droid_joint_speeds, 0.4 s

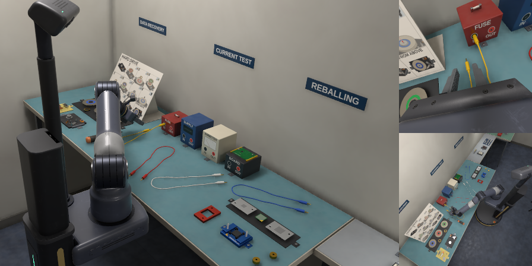R joints -61 71 43 -57 53 -86, 533 552 70, 77 -1 -64, -1 -100 -1, 34. Torso joints 529. Base. Camera -516 -1078 1018, 59 66 -46, 76 -64 6

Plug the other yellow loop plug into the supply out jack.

[0.02, 0.06, -0.06, 0.00, -0.01, -0.02, 0.69, 0.000, 0.000, 0.000, 0.000]
